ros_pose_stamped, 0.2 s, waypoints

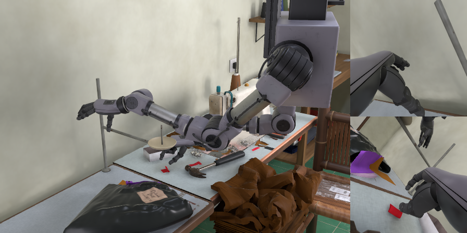R 520 -174 55, 54 28 -79, 65 46 60, 17, tips 19 28 124, 23 80 126, 5 40 64, -11 37 59, -27 36 55. L 744 21 291, 54 -5 -84, -83 -17 -53, 96, tips 15 12 123, 26 -105 124, 5 -106 125, -16 -106 122, -40 -102 103. Base. Camera 37 1404 901, 25 -90 -37, -97 -26 -3
right_pose: {position: {x: 0.5198, y: -0.1743, z: 0.0547}, orientation: {x: 0.446, y: 0.836, z: 0.264, w: 0.182}}
right_gripper: {position: 0.0168}
right_thumb: {thumb_x: 0.0189, thumb_y: 0.0284, thumb_z: 0.1245}
right_index: {index_x: 0.0235, index_y: 0.0799, index_z: 0.1256}
right_middle: {middle_x: 0.0050, middle_y: 0.0404, middle_z: 0.0641}
right_ring: {ring_x: -0.0112, ring_y: 0.0373, ring_z: 0.0591}
right_little: {little_x: -0.0268, little_y: 0.0358, little_z: 0.0548}
left_pose: {position: {x: 0.7435, y: 0.0207, z: 0.2909}, orientation: {x: -0.727, y: 0.624, z: -0.232, w: 0.166}}
left_gripper: {position: 0.0960}
left_thumb: {thumb_x: 0.0150, thumb_y: 0.0120, thumb_z: 0.1231}
left_index: {index_x: 0.0259, index_y: -0.1054, index_z: 0.1244}
left_middle: {middle_x: 0.0050, middle_y: -0.1062, middle_z: 0.1253}
left_ring: {ring_x: -0.0161, ring_y: -0.1063, ring_z: 0.1217}
left_little: {little_x: -0.0397, little_y: -0.1020, little_z: 0.1032}
base: {forward: 0.0000, left: 0.0000, turn_left: 0.000}

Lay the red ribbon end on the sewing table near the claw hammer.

right_pose: {position: {x: 0.5166, y: -0.1701, z: 0.0943}, orientation: {x: 0.448, y: 0.841, z: 0.248, w: 0.172}}
right_gripper: {position: 0.0122}
right_thumb: {thumb_x: 0.0195, thumb_y: 0.0325, thumb_z: 0.1247}
right_index: {index_x: 0.0234, index_y: 0.0794, index_z: 0.1256}
right_middle: {middle_x: 0.0050, middle_y: 0.0403, middle_z: 0.0644}
right_ring: {ring_x: -0.0108, ring_y: 0.0373, ring_z: 0.0590}
right_little: {little_x: -0.0271, little_y: 0.0358, little_z: 0.0548}
left_pose: {position: {x: 0.7438, y: 0.0209, z: 0.2911}, orientation: {x: -0.727, y: 0.624, z: -0.232, w: 0.167}}
base: {forward: 0.0001, left: 0.0003, turn_left: 0.000}
